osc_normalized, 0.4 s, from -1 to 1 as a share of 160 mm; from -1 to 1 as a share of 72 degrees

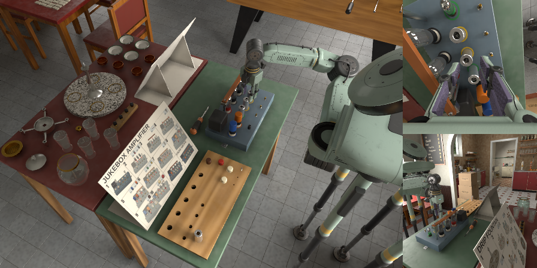R 606 -225 139, 1 -1 -100, -94 33 -1, 39. Base. Camera 303 780 1189, 29 -53 -79, -89 -46 -2

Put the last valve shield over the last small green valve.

[-0.096, 0.738, 0.000, 0.003, 0.002, 0.035, 0.31, 0.000, 0.000, 0.000]
